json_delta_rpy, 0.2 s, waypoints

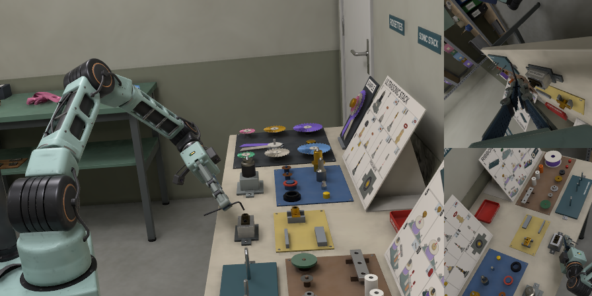R 429 199 83, 13 -90 -42, 47 43 -77, 3. Base. Camera 131 -1048 646, 23 92 -31, 96 -27 -10

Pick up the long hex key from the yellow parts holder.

{"arm": {"position": {"x": -0.4, "y": 0.3, "z": -7.7}, "rotation": {"roll": 0.2, "pitch": 0.2, "yaw": -0.1}, "grip": 0.00}}
